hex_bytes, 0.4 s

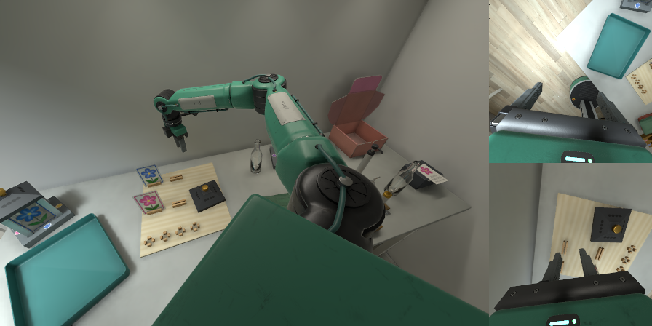R -277 509 618, 1 100 -1, 67 -1 -75, 36. L -657 257 -111, 0 100 0, 55 0 84, 110. Base. Head -57 44. Camera 719, 0 70 71, 100 0 0

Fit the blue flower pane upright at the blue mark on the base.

3CA61B8A78088059F9AB78017F9803800800800000800800800800800
